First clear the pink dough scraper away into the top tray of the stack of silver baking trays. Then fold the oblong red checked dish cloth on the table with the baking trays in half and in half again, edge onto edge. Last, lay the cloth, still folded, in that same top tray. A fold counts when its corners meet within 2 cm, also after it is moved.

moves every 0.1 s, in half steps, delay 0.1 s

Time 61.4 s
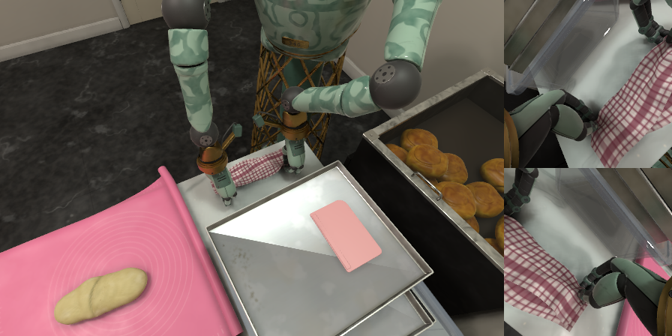C558 R483659332486594530540534415000t514535603i518547605m503549605e476560360 L523659351486594531463466586000t513464603i518453605m503455604e556576335

R505502497487500495500t499497500i499501500m500501500 L505502493487500495500t500503501i500499500m500496501
R500500502488500494500t499489501i500507500m500506500 L500500498487500495500t500511502i500492501m500491501
R500498500488500494500i500506501m500504501 L502498498487500495500i500494501m500494501
R503496497488500494500t500487502i500510501m500508501 L505498495488500494500t500513501i500490500m500491500
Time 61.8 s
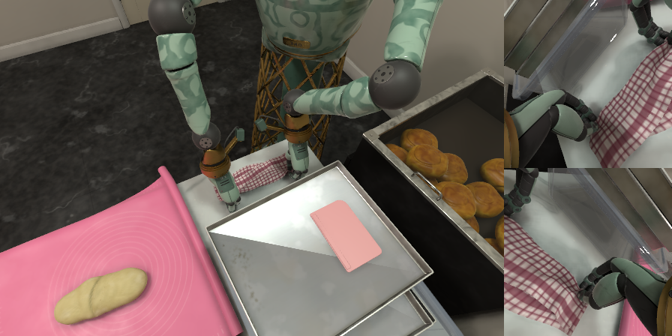C558 R485660328489597523542525413005t513532603i518549605m503551605e467564362 L524659347490597522462476589004t513467603i518451605m503450605e554576336

R505496497489500496500t500494500i500505500m500504500 L506498492491500496500t500505500i500497500m500497500
R505492497491500496500t500494500i500506500m500506500 L505494495491500496500t500507500i500494500m500494500
R504486499491500496500t500498500i500502500m500502500 L503486497491500496500t500503500i500497500m500497500
R503474503491500496500t500495500i500505500m500505500 L504474499491500496500t500506500i500495500m500495500
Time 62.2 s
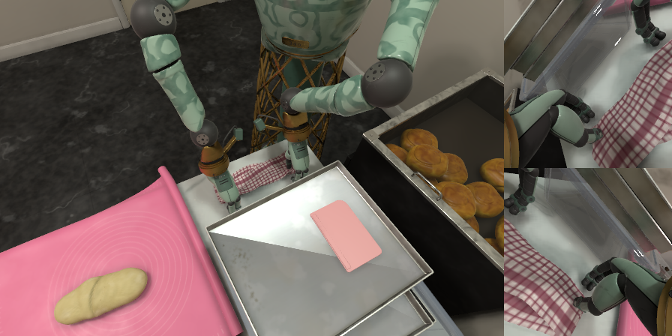C558 R486659326493599515542516411024t513521604i518558605m503558605e459567366 L525659346493599515461484591022t513478604i518443605m503443605e552577337

R499464506488500494500m500503500 L500462502488500494500t500503500
R498450511484500491500t500495500i500505500m500505500 L498450509484500493500t500505500i500495500m500495500
R497444513481500490500i500503500m500503500 L497446513482500492500
R498462511488500494500 L498464511487500495500e488492503
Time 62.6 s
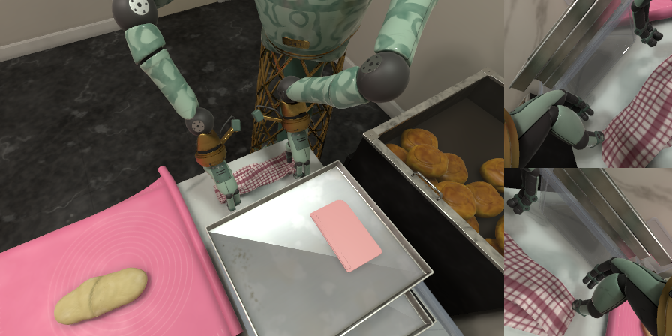C558 R486651326497600506543506410033t513517604i518562605m503562605e449566372 L525651345497600506461494592032t513483604i518438605m503438605e549573337

R499488506496500499500 L501488504
hold
hold
hold
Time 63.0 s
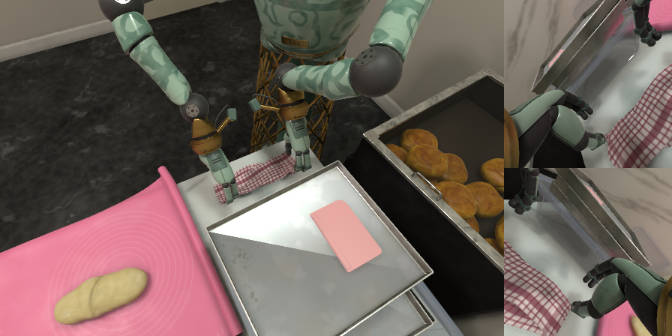C558 R485646327500600500543500410037t512515604i518564605m503564605e444566376 L525646346500600500460500592037t513485604i518436605m503436605e547572337

hold
R485498497500494500500 L497500503500506500500t500505500i500496500m500496500
R465496490500488498500 L492500502500514500500
R440494481498480498500 L490502500500522500500t500504500
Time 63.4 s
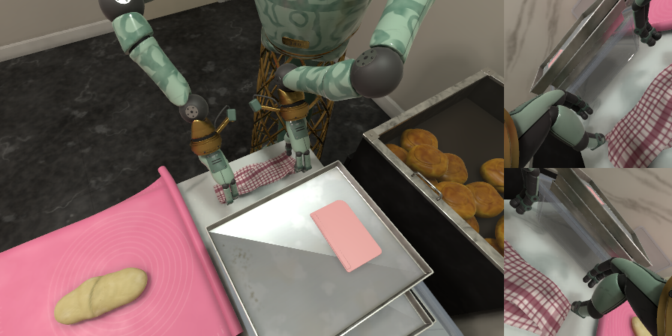C558 R484646327500600500544500410037t513515604i518564605m503564605e444565376 L525646346500600500462500592039t513486604i518435605m503435605e547572337

R422492475498474498500 L486504501500528500500
R413488471498470498500 L484502500498532500500
R416488472496470499500 L484502500498534500500
R438490481498476500500 L484504500500534500500
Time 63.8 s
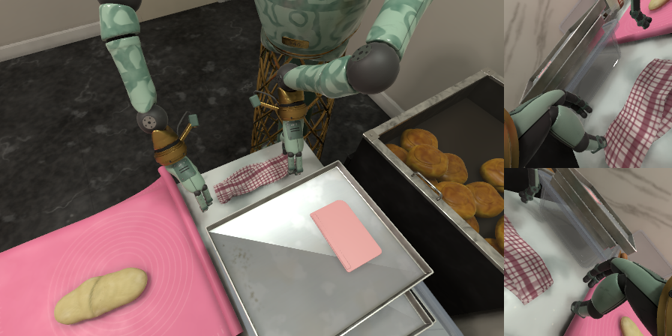C558 R467645321502600498560498420037t513515604i518564605m503564605e447559373 L521647346500600499481501598045t513490604i518432605m503432605e545570338

R461494491500484500500 L482502500500534502500
R483496498 L482502500500534502500
L482502500498534500500
R503498503 L482502500498536500500
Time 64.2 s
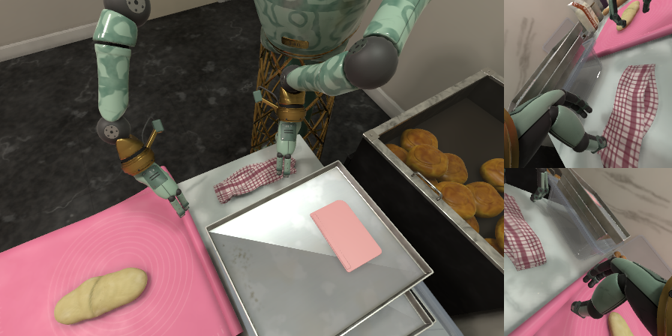C558 R457643317503600498570496428037t513515604i518564605m503564605e449563372 L517647346500600500507501600045t513490604i518432605m503432605e544568338

L484504500500536500500
L483504498500534500500
L481502498500534502500
L482502500500534502500
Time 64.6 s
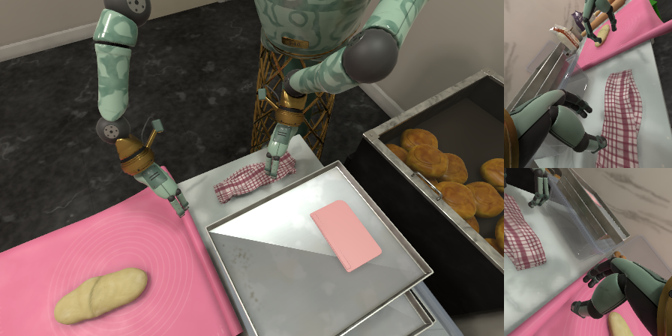C558 R457643317503600498570496428037t513515604i518564605m503564605e449563372 L512648345500600499533501594045t513490604i518432605m503432605e543565338

L482502500498534500500
L482502500498534500500
L482502500500534500500
L484504500500534500500
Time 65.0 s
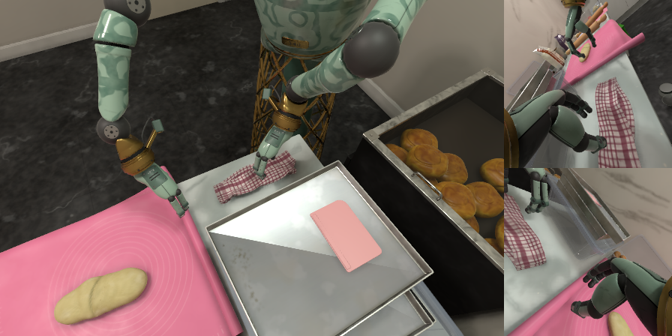C558 R457643317503600498570497428037t513515604i518564605m503564605e449563372 L508649345499600498557502582045t513490604i518432605m503432605e542562338

L483504498498534502500
L484502500498534502500
L485502499500530500500e509494494
L488500501500522500500
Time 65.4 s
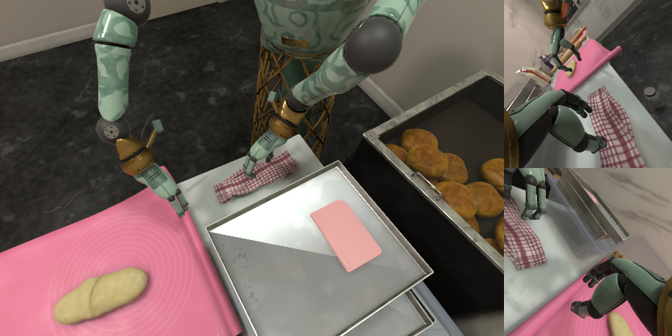C558 R457643317503600498570497428037t513515604i518564605m503564605e449563372 L503649344498600498576503565045t513490604i518432605m503432605e542561338

L494500501500514502500
L498500500500508502500
L500500502500502500500
L502500502
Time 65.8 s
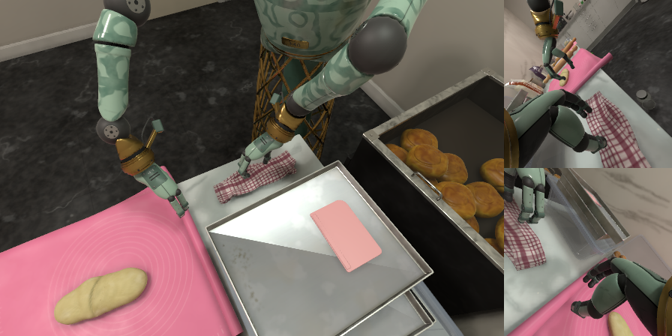C558 R457643317503600498570496428037t513515604i518564605m503564605e449563372 L501650344498600499583503555045t513490604i518432605m503432605e543560337

hold
hold
hold
R505496505
hold
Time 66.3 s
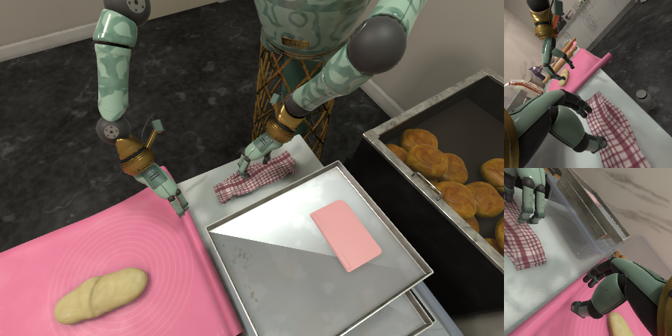C558 R457643317503600498570497428037t513515604i518564605m503564605e449563372 L501650344498600499583502555045t513490604i518432605m503432605e543560337

R505498503
R505498503
hold
hold
R516500515t500506500i500495500m500495500 L513500513500502500500t500498500i500501500
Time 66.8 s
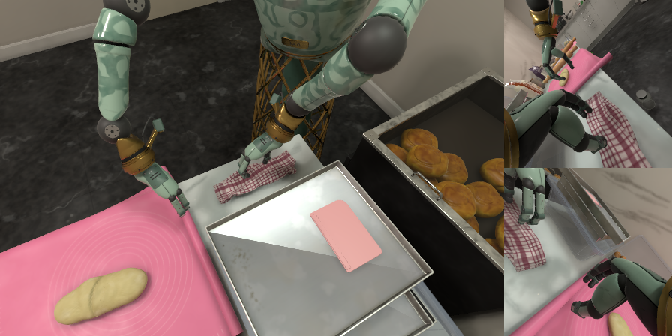C558 R457643317503600498570497428037t513515604i518564605m503564605e449563372 L501650344498600499583502555045t513490604i518432605m503432605e543560337

R530504530500504500500 L526502525498504502500t500493500i500504500m500502500
R548506548498508500500i500495500m500495500 L542502540498506502500t500496500m500503500
R564508563500508502500t500504500i500495500m500495500 L555504551498506502500t500496500m500501500
R572510574502508500500t500504500i500495500m500495500 L558508556498508502500t501490499i500506500m500504500
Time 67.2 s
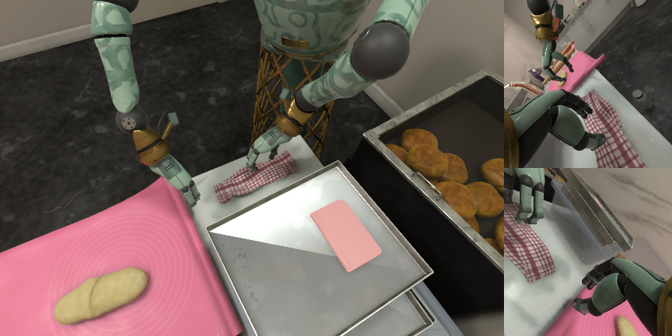C558 R465644324502600497567496426026t513520604i518559605m503559605e445559375 L508650350497600498585504552038t513486604i518435605m503434605e545562336

R575512577502510500500i500495500m500495500 L555512551498508502500t500498500i500501500m500501500
R577514577500510500500t500504500i500495500m500495500 L541518536t500493499i500505500m500503500
R574516573500508500500t500504500i500495500m500495500 L527524518t499505500i500498500m500501500
R565530559502506500500t500504500i500495500m500495500e499570533 L513530505
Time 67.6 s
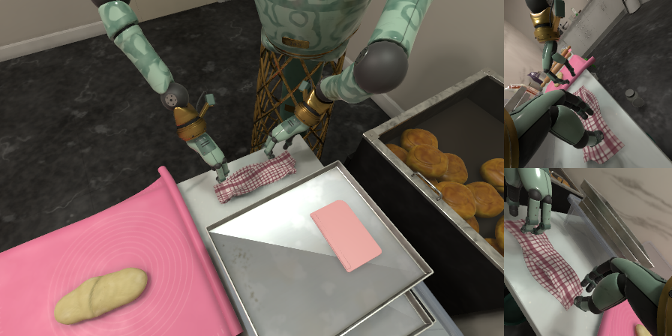C558 R481647341502600497561497421016t513524604i518553605m503553605e436565385 L517653360495600497587506549030t513480604i518439605m503436605e547569336

R557544544502504500500t500504500i500494500m500494500 L504534501
R544544529500502500500t500504500i500494500m500494500 L502528502
R528536516t500504500i500494500m500494500 L502520502
R514528509t500504500i500494500m500495500 L500514502
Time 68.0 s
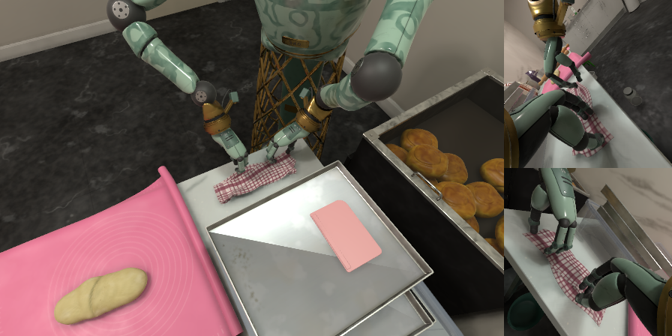C558 R491655349502600498559497419005t513529604i518546606m503546606e438579391 L518659360495600497587505549036t512485604i518437605m503436605e548575338

R505524505t500505500 L500508502
R500518502t500505500
R502510500t500505500 L502506500t502500501
R502506502t500504499i500498499m500498499
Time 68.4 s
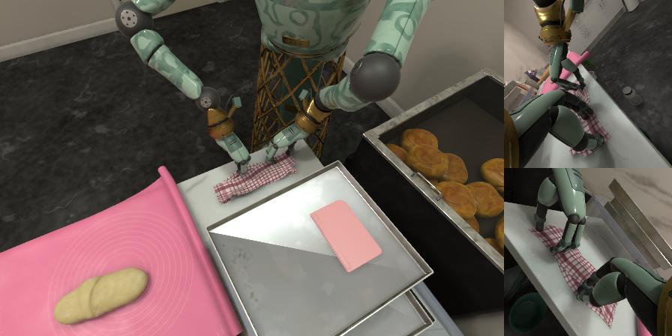C558 R492660350502600498559497419000t513533605i518542605m503542606e440583391 L518660360496600498587505549036t511485604i518436605m503436605e548576338

R502502502
Rt501507497i499492497m500496499
Rt502514495i499490496m501494498
Rt502518493i498488494m501494497 Lt502500501
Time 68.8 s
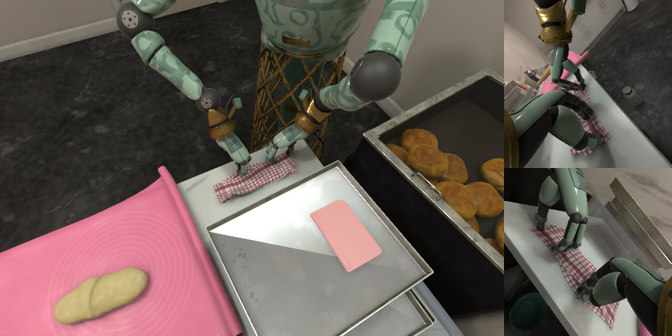C558 R492660350502600498559497419000t512533605i518539605m503540605e440584391 L518660360496600498587505549036t512485604i518436605m503436605e548575338

hold
R500500498i496490495
Lt503500500
Lt503501500
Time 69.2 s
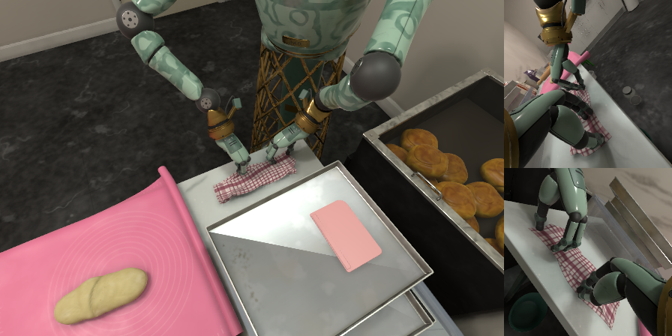C558 R492660349502600498559497419000t512536604i519539604m504539605e440584391 L518660360496600498587504549036t512485605i518436605m503436605e548575338

R500500500
hold
hold
R502502502 L500506500t501498500i500501500
R502504502 L498504500t501491499i500505500m500502500
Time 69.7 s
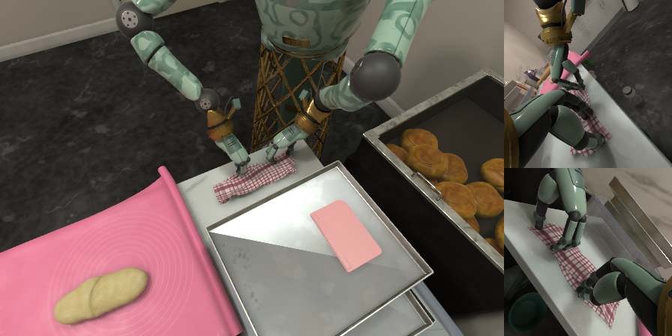C558 R492660349502600498559497419000t512536604i519539604m504539605e440583391 L518660360496600498587504549036t512485604i518436605m503436605e548575338

L496504499t501485497i499509498m500505499
L496506499t501483496i499510498m500506499
L496504499t501487497i500509498m500506499
L498502498t501492498i500506499m500505499
